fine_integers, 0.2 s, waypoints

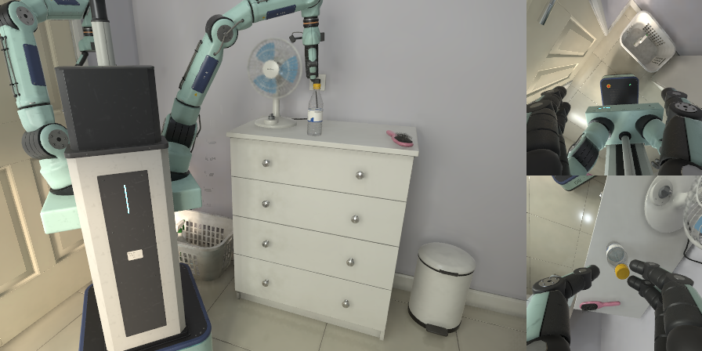R -47 -755 1206, 5 -13 -99, 87 -48 10, 48, tips 0 -36 176, 15 35 178, -15 34 178. L 445 48 1174, 0 0 -100, 0 -100 0, 152, tips 0 92 177, 15 -91 178, -15 -91 178. Camera -1268 -13 1298, 86 -37 -35, -39 -92 0
-4670,-75529,120590,25873,15289,-355,4810,0,-3611,17649,1517,3459,17780,-1517,3439,17833,44471,4759,117395,-31409,-6,8,15230,0,9204,17656,1517,-9062,17801,-1517,-9062,17801

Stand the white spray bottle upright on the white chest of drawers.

-4939,-73741,120924,25858,15490,-273,4813,0,-3643,17651,1517,3436,17781,-1517,3381,17857,44462,4752,117417,-31418,-4,3,15230,0,9205,17655,1517,-9064,17799,-1517,-9064,17800
